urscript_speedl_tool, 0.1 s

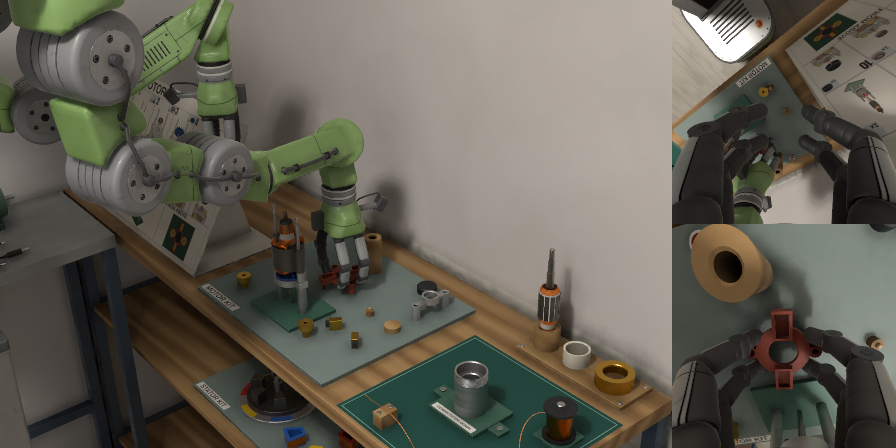R -29 892 1523, 0 100 0, 44 0 -90, 39, tips 18 -28 146, 18 27 146, -18 26 146, -18 -28 146. L -228 686 1588, 1 100 0, -1 0 100, 33, tips 18 25 146, 18 -24 146, -18 -25 147, -18 24 147. Base. Camera 927, -2 46 89, 100 5 0

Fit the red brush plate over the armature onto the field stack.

speedl(in_tool([0.005, 0.001, -0.213, 0.00, 0.00, 0.00]), a=5) # right
rq_move(205) # right
set_thumb([0.000, 0.000, 0.000]) # right
set_index([0.000, 0.000, 0.000]) # right
set_middle([0.000, 0.000, 0.000]) # right
set_ring([0.000, 0.000, 0.000]) # right
speedl(in_tool([0.000, 0.000, 0.000, 0.00, 0.00, 0.00]), a=5) # left
rq_move(189) # left
set_thumb([0.000, 0.000, 0.000]) # left
set_index([0.000, 0.000, 0.000]) # left
set_middle([0.000, 0.000, 0.000]) # left
set_ring([0.000, 0.000, 0.000]) # left
set_base([0.000, 0.000, 0.00])
